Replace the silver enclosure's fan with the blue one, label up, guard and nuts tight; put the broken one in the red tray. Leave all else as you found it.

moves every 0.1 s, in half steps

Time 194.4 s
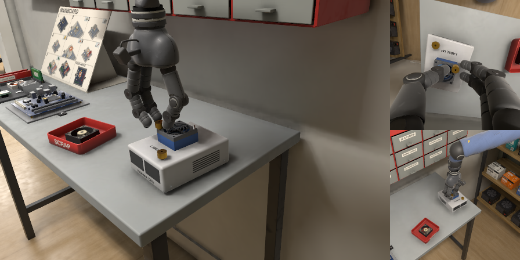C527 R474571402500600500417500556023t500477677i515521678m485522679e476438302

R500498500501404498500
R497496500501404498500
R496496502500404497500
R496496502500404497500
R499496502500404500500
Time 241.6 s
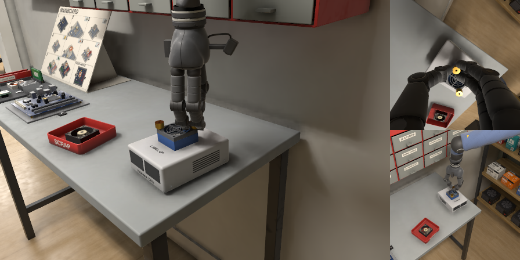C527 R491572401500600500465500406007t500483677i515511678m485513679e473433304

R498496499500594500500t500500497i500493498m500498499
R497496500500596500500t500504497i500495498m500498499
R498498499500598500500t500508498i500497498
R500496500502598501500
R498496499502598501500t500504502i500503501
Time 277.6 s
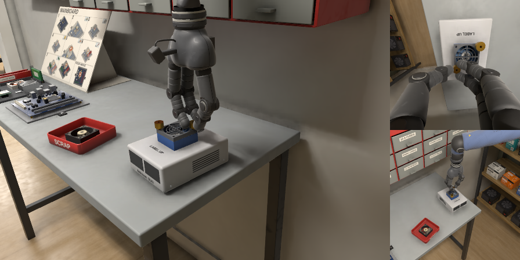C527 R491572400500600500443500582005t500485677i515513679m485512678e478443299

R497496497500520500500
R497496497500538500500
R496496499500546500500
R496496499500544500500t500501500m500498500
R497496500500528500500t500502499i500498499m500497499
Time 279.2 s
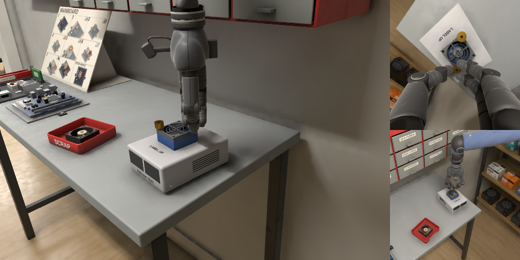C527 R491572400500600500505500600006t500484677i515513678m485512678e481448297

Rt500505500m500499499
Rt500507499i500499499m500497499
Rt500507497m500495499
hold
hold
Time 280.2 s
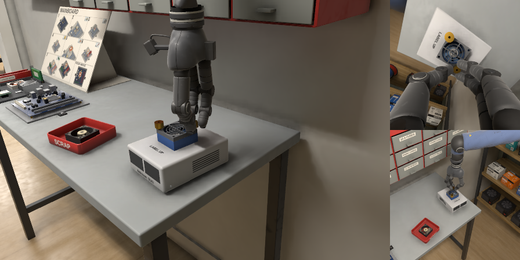C527 R491572400500600499539500592005t500485678i515514678m485511678e482450296

Rt500501498m500498499
Rt500502497i500498499
Rt500503497m500501500
Ri500499500m500502501
Rm500503501
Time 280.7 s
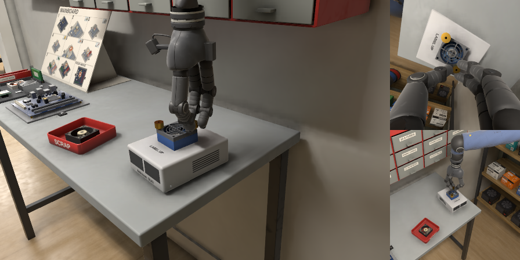C527 R491572400500600500543500590006t500484676i515514678m485510678e482450296

Rm500504501
hold
R497496500501502498500
R497496500501518498500
R497494500500536500500m500497500
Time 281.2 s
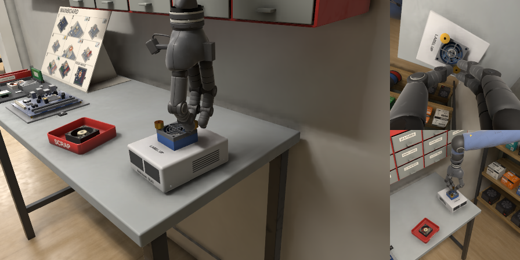C527 R490572400500600500548499588007t500484676i515514678m485513678e482451296

R497496500500546500500t500503498m500495499
R497496500500544500500m500493499
R498496499500526500500m500492498
R498496499t500503498m500492497
R498496499500502500500
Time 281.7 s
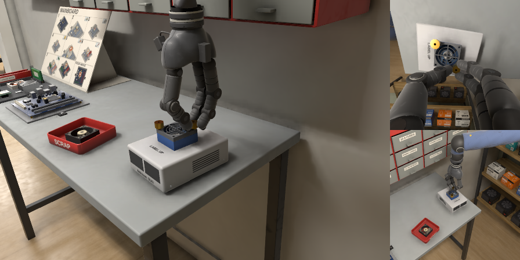C527 R490572400500600500571500571006t500483676i515514678m485510679e483452296

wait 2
Rt500503499m500501500
Rt500501500
R497494497t500499500i500501500
Rt500498500i500502500m500501500
Rt500496500i500504500m500502500
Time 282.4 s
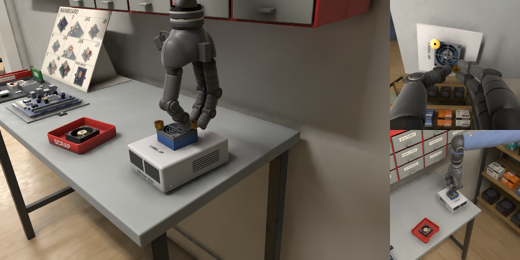C527 R490572400500600500571500570010t500482675i515516678m485512679e483452295

R497494500500496500500t500495500i500504500m500504500
R497496500500470500500i500507499m500511499
R498496499500440500500t500498501i500505500m500509500
R498496499500420497500i500503500m500507500e483462517
R500498497500410497500m500502500
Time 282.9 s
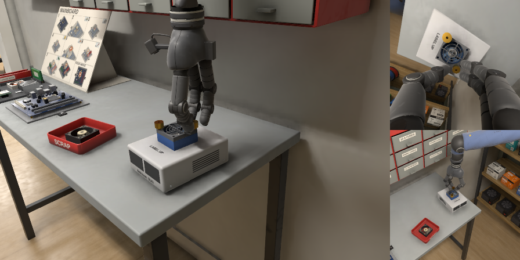C527 R491572400501600500531500595022t500477676i515522678m485522678e481447297

R498496499500412500500
R501498498500422500500
R501498498501448498500
hold
R497498497500496500500
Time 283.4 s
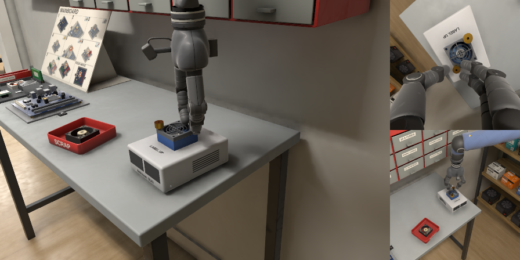C527 R491572400500600500483500599022t500477677i515522678m485521678e478443298

hold
Rt500503500i500497500m500497500
Rt500507501i500495501m500495501
Rt500507500
Rt500506500i500495501m500495501
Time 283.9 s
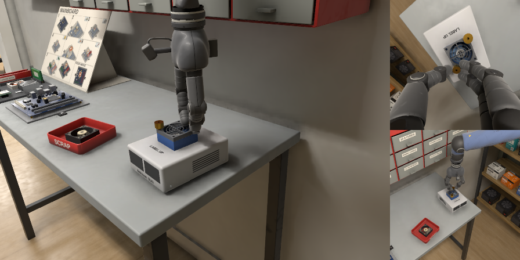C527 R491572400500600500483500599012t500483677i515518679m485517679e478443298

Rt500504499i500495500m500493499
Rt500506499i500495501
Rt500508498i500495500
Rt500509498i500494500m500494498
Rt500511497i500491498m500492498
R497498500t500512495i500489496m500491497
Rt500512494m500490497
Rt500511494m500491496
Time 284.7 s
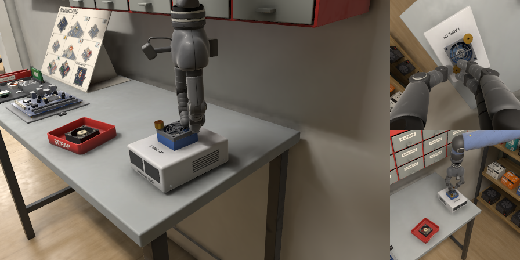C527 R491572400500600500483500599005t500485677i515513679m485511679e478443298

hold
hold
R498496499500514500500
R496496499500534500500
R496496499500544500500
R496496499500546500500
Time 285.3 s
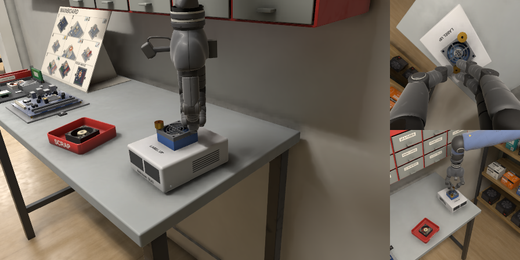C527 R491572400500600500504500600004t500485677i515512679m485511678e479444298

R496496499500532500500
hold
hold
R498496499
hold
R498496499498502499500
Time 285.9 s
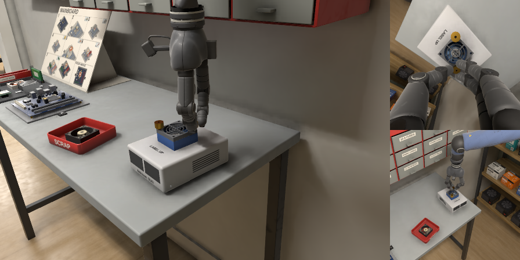C527 R491572400500600500517500598004t500485677i515511679m485512678e479445297

hold
hold
R498494499t500501500i500495498m500499500
R498488499t500501500i500499500m500499500
R498472499t500499500i500501500m500501500
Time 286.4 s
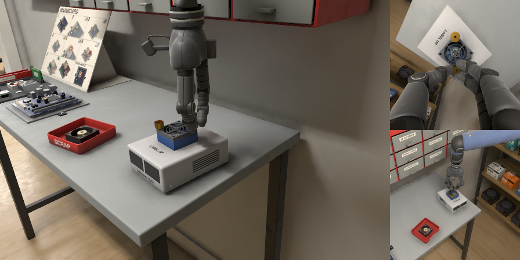C527 R491571400500600500518500598006t500484677i515512679m485513679e479444298

R497452497t500498499i500502499m500502499
R486426491t500496499i500503499m500503499
R476412485t500490500i500512500m500511500
R464412475t500483500i500519500m500518500
R456424469t500477500i500525499m500524500
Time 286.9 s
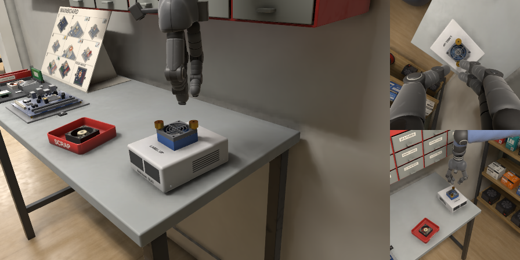C527 R486553397501600500518500598024t500475677i515522679m485521678e475437291

R460442472t500473500i500527499m500527500e480468471
R471460481499500502500t500477500i500524500m500524500e475458487
R484478492t500486500e481470497
Ri500508500
R498498499
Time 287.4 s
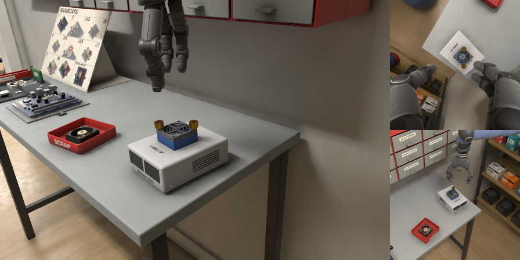C527 R480544393500600500518500598084t500446677i515552679m485551678e470430286

hold
hold
hold
hold
hold
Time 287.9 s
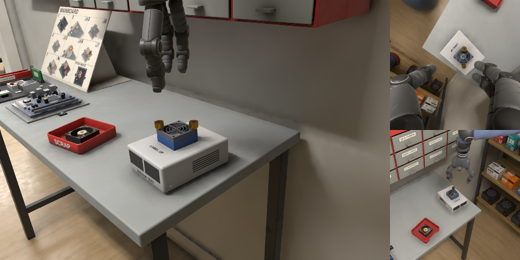C527 R480544393500600500518500598085t500446677i515553678m485552678e470430286

hold
hold
hold
hold
hold
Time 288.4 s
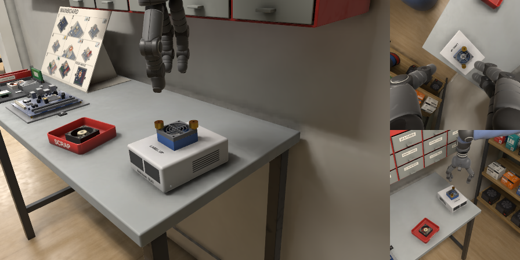C527 R481544393500600500518500598085t500446677i515553678m485552678e470430286

done
